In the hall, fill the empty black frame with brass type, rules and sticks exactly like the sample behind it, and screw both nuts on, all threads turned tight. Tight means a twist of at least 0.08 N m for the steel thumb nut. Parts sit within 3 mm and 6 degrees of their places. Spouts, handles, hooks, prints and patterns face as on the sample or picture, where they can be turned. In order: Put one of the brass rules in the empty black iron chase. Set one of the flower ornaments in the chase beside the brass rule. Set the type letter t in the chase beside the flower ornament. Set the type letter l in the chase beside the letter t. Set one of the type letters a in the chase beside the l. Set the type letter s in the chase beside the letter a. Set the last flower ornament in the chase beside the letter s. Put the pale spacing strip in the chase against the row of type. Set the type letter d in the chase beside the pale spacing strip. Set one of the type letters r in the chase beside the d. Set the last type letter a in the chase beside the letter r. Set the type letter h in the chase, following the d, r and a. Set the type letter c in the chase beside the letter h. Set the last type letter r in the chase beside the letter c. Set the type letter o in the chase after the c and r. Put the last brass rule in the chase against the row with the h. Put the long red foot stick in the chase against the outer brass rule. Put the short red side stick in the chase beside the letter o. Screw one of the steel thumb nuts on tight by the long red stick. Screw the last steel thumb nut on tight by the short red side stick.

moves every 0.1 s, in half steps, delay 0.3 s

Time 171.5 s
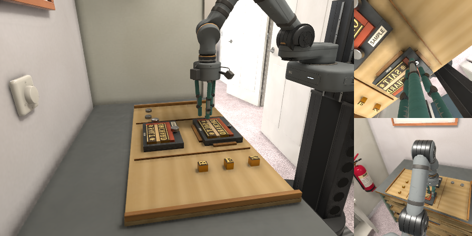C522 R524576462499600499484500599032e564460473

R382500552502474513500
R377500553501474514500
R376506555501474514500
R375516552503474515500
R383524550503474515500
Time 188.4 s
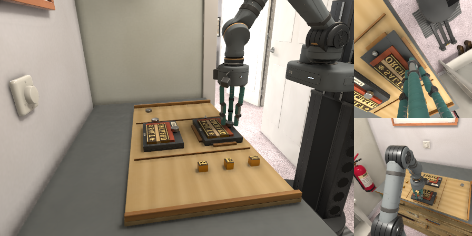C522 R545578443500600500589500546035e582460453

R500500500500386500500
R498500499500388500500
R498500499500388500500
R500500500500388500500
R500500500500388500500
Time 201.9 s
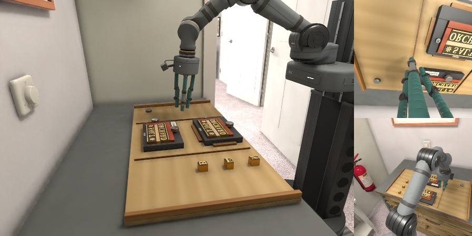C522 R497574481488599500589511456037e558473480

R400526581506466510500
R409524572506470510500
R422520559506474510500
R448512537503482506500
R471506518501490505500
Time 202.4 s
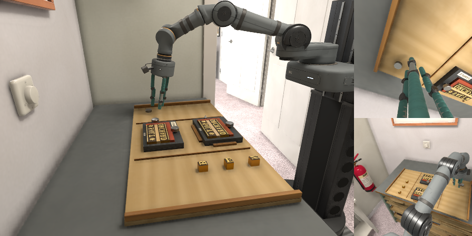C522 R471580503481598500597519487037e542493498

hold
R495500497
hold
hold
hold
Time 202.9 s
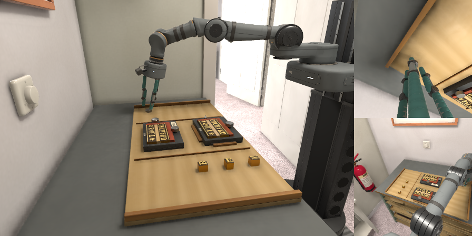C522 R463582508477597500597523497037e539502504

hold
R498506496
R497514498
R498520499
R499518502
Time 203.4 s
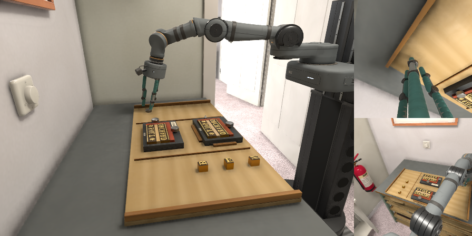C522 R463582508477597500597523496037e538503504

R498512499
R500508500
hold
hold
hold
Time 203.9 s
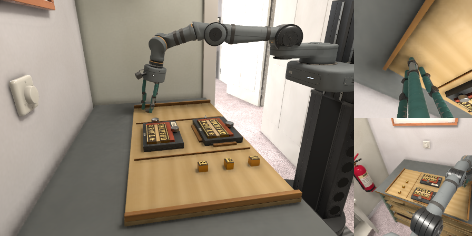C522 R463586507477597500597523496037e538506504

R500500500500500500485
hold
hold
hold
hold
hold
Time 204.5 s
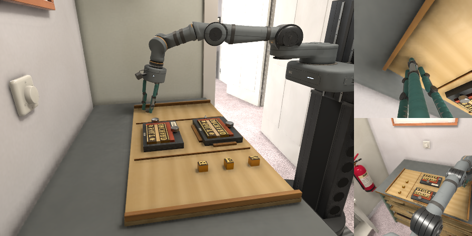C522 R463586507477597500597523496029e538506503

hold
hold
R505492496500496500500
R513482489501488498500
R537460473502472497500
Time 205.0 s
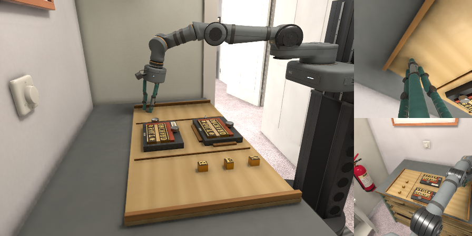C522 R463586507477597500597523496028e538506503

R562446457504454493500
R584450443502438492500
R598466432503428490500
R603484430502422492500
R605496427500422493500
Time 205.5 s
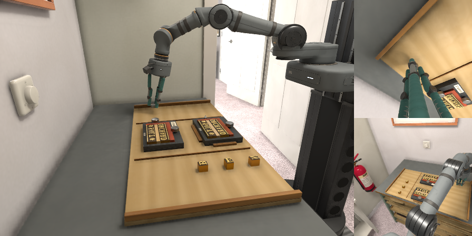C522 R475576499480598495594520529028e545484498

R605500427499422495500
R604502429498420496500
R602504428495420497500e534466469
R599506430494424499500
R590506437493432500500
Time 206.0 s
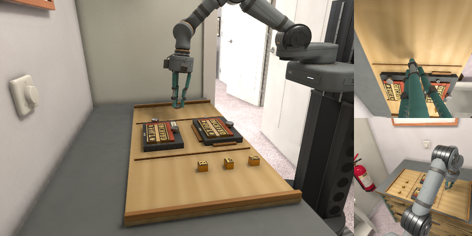C522 R503574480490598485551518584028e557466489

R573506450493444500500
R546504469496464500500
R523504484498482499500
R508502493498492499500
hold
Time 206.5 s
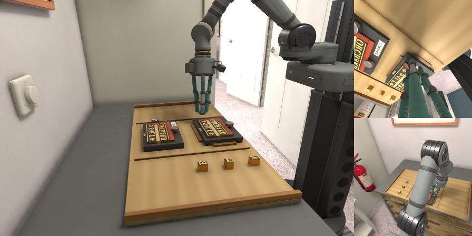C522 R524576466498597478499522597028e564460483

hold
R500500500
hold
hold
hold
hold
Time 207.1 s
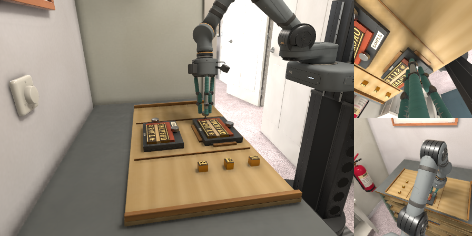C522 R525576465500597477495523597028e564460483

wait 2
R501500503500502500500
R501502505
R501506503
R501510503
R500510500
R500508500
hold
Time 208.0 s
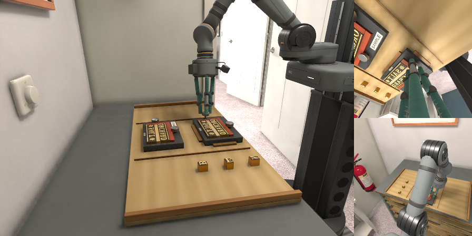C522 R525577465499597477496523597028e563460483

hold
hold
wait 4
R502500501500522500500
R502500501500544500500
R503500499500564500500
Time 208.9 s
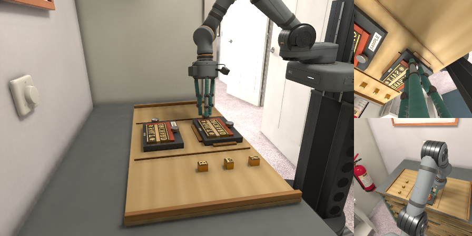C522 R525578465499597477496523597028e563461483

R503500499498578499500
R501500498498582499500
R501498498499582497500
R501498498499582497500
R501498498498580499500
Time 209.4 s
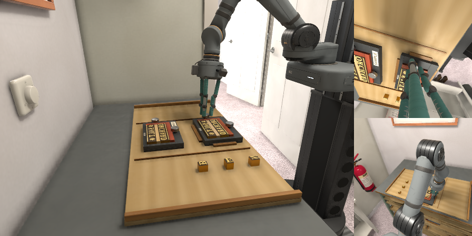C522 R526578465486597481552524582028e568458480

R499498497498576499500e522500466
R499498497498572499500
R500498496497572501500e533516459
R499498497497576501500
R499498497497578501500e529526462
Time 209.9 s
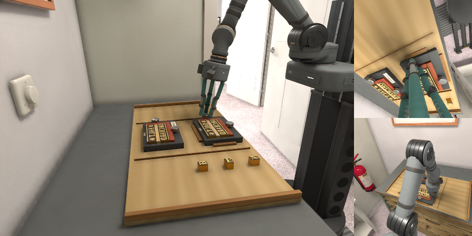C522 R526578465478597495594523526028e574457471

R499498497496580502500
R498498496496582502500
R497498498497584501500
R497498498499580502500
R497498498498566503500
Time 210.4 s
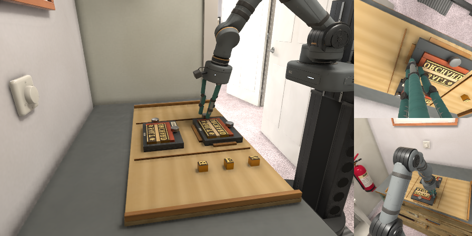C522 R526578465480597511587523456028e581464460

R497498501498548503500
R497498501499524502500
hold
hold
R497498501499500502510
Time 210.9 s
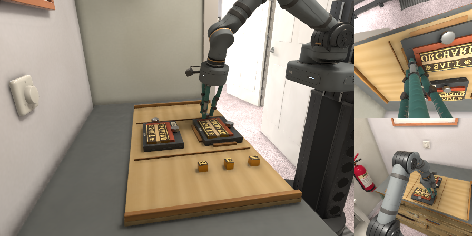C522 R526578464489597519553522418028e579468457

R497498501499500502507
hold
hold
R501502498500498500500
R501500498502480497500
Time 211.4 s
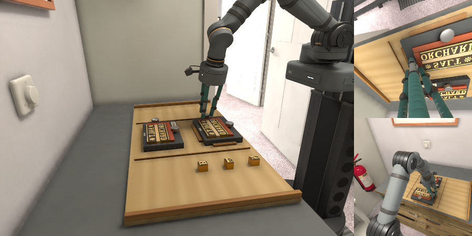C522 R525578464488597519553522418035e579468457

R502500501505456491500
R500500500505426484500
R500502500504400477500
R499500502502388476500
R501500503498384476500
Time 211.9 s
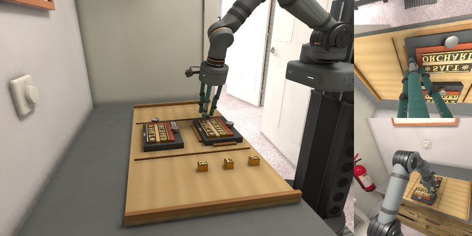C522 R526578464488598518577520440035e578467458

R502500501494382478500
R501500503493382480500
R501500503491382483500
R499500502489382487500
R500500500492382491500
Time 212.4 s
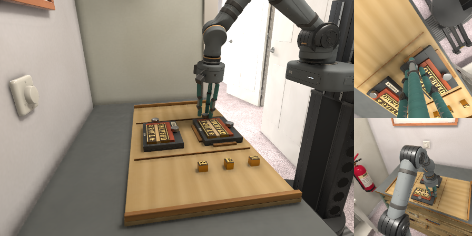C522 R526578465495600507591502541035e571463465

R502500501494382494500
R500500500498380496500
R500500500498382499500
R500500500500382500500
R500500500500382500500
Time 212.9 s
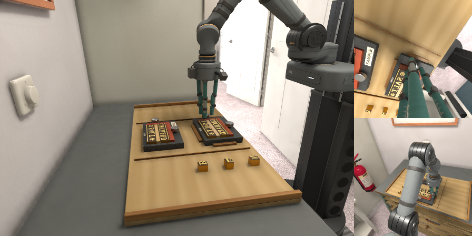C522 R526578465500600499503501600035e566462471

R500500500500382500500
R500500500500382500500
R500500500500382500500
R500500500500382500500
R499500502500382500500
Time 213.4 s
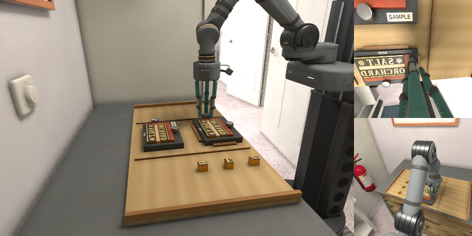C522 R526578465500600500412500548035e564461473

R497500501500382500500e498500503
R500500500500382500500
R501500498500382500500
R500500500500382500500
R499500502500384500500
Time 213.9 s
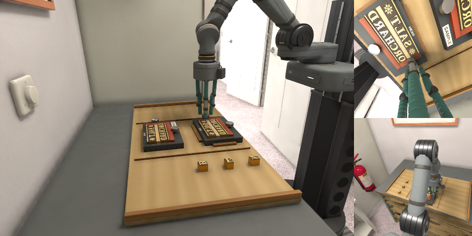C522 R526578465500600500418500443035e563460475

R500500500500406500500
R501500498500438500489
R500500500500484500500
R500500500500530500500
R500500500500570500500
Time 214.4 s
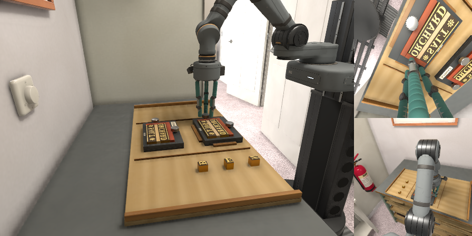C522 R526578465500600500495500400035e563460477

R500500500500598500500
R500500500500610500500
R501500503500610500500
R501500503500610500500
R501500503500612500500
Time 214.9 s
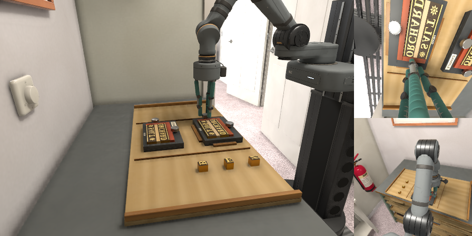C522 R526578465500600500435500424028e563460476

R501500503500612500500
R501500503498612499500
R501500503498612499500
R502500501500612500500
R502500501500612500500
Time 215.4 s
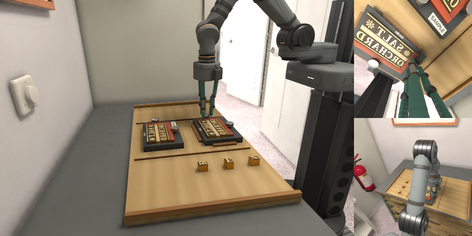C522 R525578465500600500402500517028e564460474

R502500501500610500500
R502500501501610498500
R502500501498612499500
R503500502500612500500
R503500502500612500500
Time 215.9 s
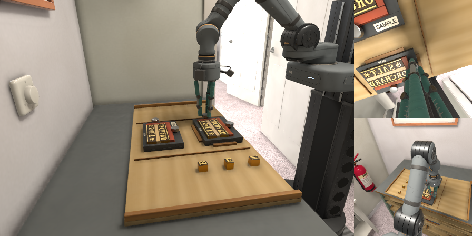C522 R525578465500600500465500594028e565461472

R503500502500612500500
R502502501499612497500
R502502501499610497500
R502502501500610500500
R502502501500612500500
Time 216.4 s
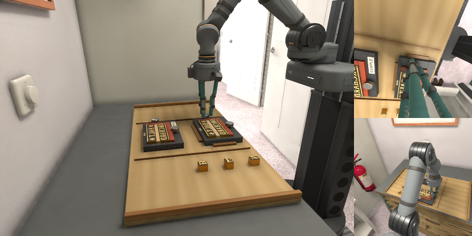C522 R525578465500600499564501577028e566462471

R502502501500612500500
R502502501501612498500
R502502501499612497500
R502502501500612500500
R502502501500610500500
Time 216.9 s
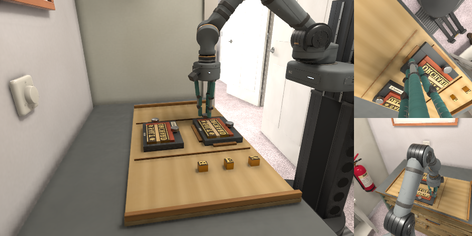C522 R525578465499600499599500483028e568464469

R502502501500596500500
R502502501500576500500
R502502501500546500500
R502502501500518500500
hold
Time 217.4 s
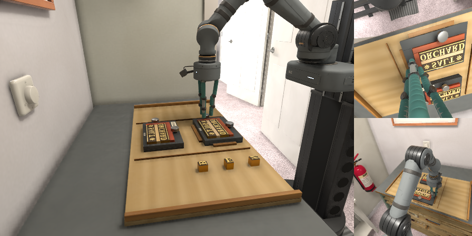C522 R525578465499600499546500411028e570465468

hold
R500500500500500500500
hold
hold
hold
R502500501500474500510
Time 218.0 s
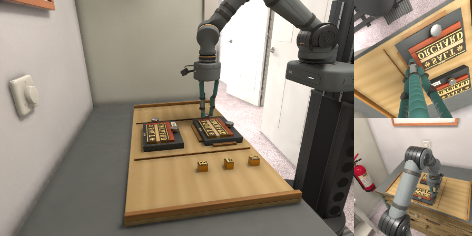C522 R525578465499600499538500407028e570465468

R502500501500446500508
R501500503500418500500
R500500500500398500500
R498500499500390500500
R498500499500386500500
R498500499500386500500
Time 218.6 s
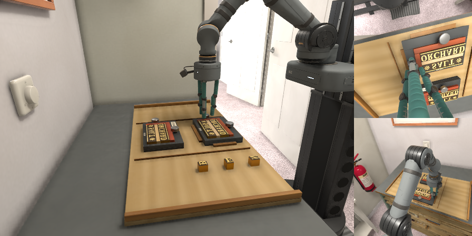C522 R526578465499600499575500434036e569464469

R500500500500386500500
R500500500500386500500
R500500500500386500500
R500500500500386500500
R500500500500386500500
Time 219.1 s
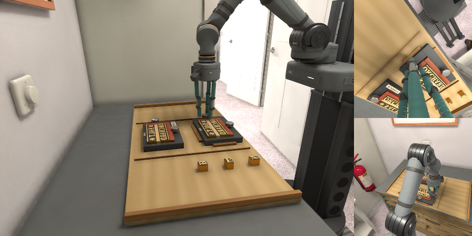C522 R526578465500600499594501534036e567463470

R500500500500386500500
R500500500500386500500
R500500500500386500500
R500500500500386500500
R500500500500386500500
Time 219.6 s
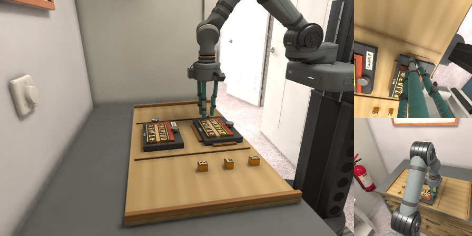C522 R526578465500600499515501599036e565461472

R500500500500386500500
R500500500500388500500
R500500500500388500500
R500500500500386500500
R500500500500386500500
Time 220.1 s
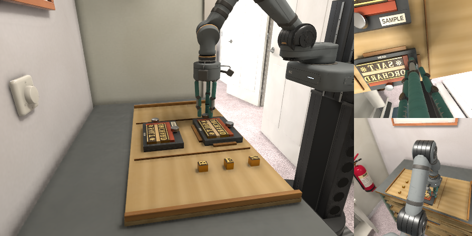C522 R526578465499600500420500560036e564460474

R500500500500386500500
R500500500500386500500
R498500499502386501500
R498500499502390501500
R500500500500414500500
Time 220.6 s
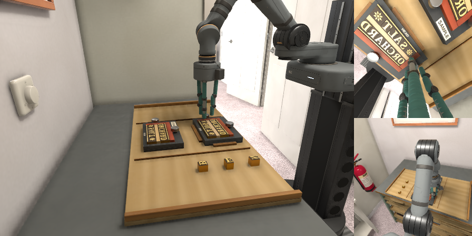C522 R526578465500600499409499459036e563460477

R499500502500448500488
R500500500500496500500
R500500500500540500500e502500489
R500500500498576499500
R500500500500600500500
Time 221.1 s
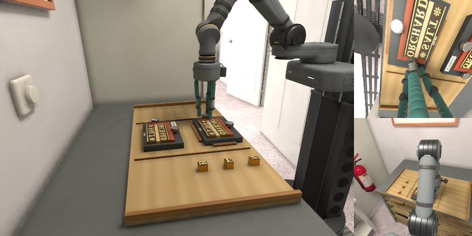C522 R525578465499600500460499408035e562460478

R500500500500610500500
R500500500500612500500
R500500500498612499500
R500500500498610499500
R500500500500610500500
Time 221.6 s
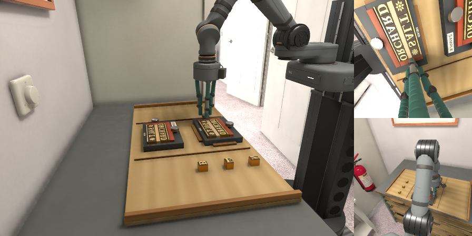C522 R526578465499600500406499466028e563460475

R502500501500612500500
R502500501498612499500
R502500501498612499500
R502500501500612500500
R502500501500610500500
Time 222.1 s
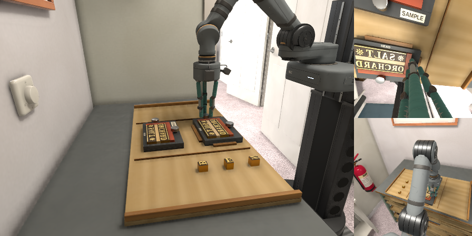C522 R526578465500600500423500564028e564461474

R502500501500610500500
R502500501500612500500
R502500501500612500500
R502500501498612499500
R502500501498610499500
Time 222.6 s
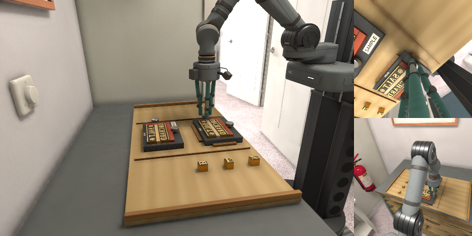C522 R525578465500600499517501599028e565462472

R502500501500610500500
R502500501500612500500
R502500501500612500500
R502500501501610498500
R502500501499612497500e509512492
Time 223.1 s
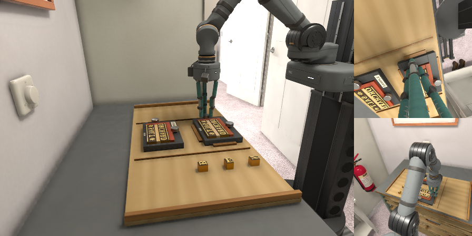C522 R525579465499600499594501535028e567463470

R502500501500612500500
R502500501500610500500
R502500501500610500500
R502500501500608500500
R502500501500594500500
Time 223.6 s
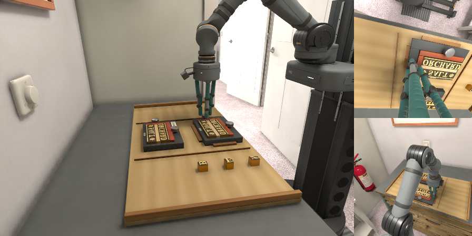C522 R525579465499600499577500436028e569465468

R502500501499572497500
R502500501498540499500
R502500501500514500500
hold
hold
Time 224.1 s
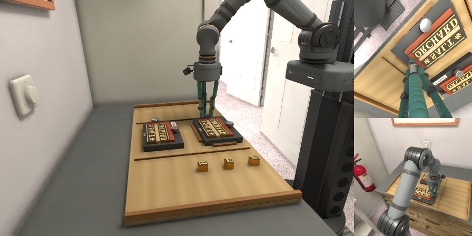C522 R525579465499600499505499400028e571466467

R502500501500474500510
R502500501500446500507
R502500501501416498500
R500500500502392501500
R498500499502382501500
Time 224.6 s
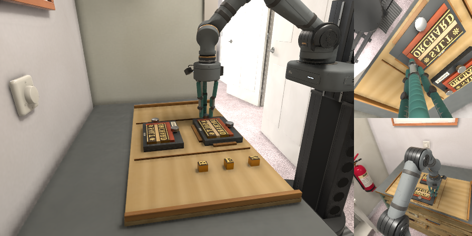C522 R525579465499600499514499401030e570466468

R498500499500382500500
R498500499500382500500
R500500500500382500500
R500500500500382500500
R500500500500382500500
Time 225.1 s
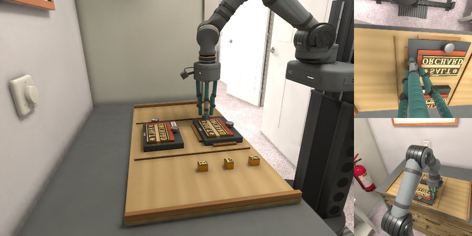C522 R526579465500600499591500460035e568464469

R500500500500382500500
R500500500498382499500
R500500500498382499500
R500500500500382500500
R500500500500382500500
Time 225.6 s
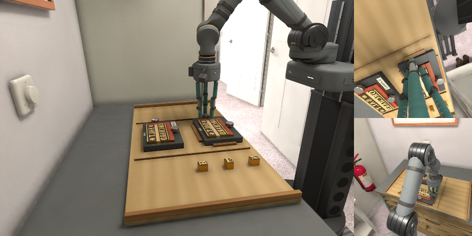C522 R526579465500600500577501564035e566462471

R500500500500382500500
R499500502500382500500
R500498500500382500500
R500500500500382500500
R500500500500384500500
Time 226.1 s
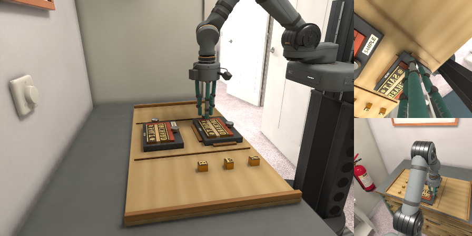C522 R526579465500600499477500597035e564461473

R500500500500384500500
R500500500500382500500
R500500500500382500500
R500500500500386500500
R500500500500412500500
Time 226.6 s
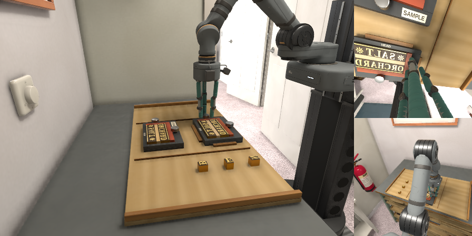C522 R526579465500600500403500523035e563460475

R500500500500446500487
R498500499500494500500
R498500499500538500500
R500500500500574500500e505502487
R500500500500598500500
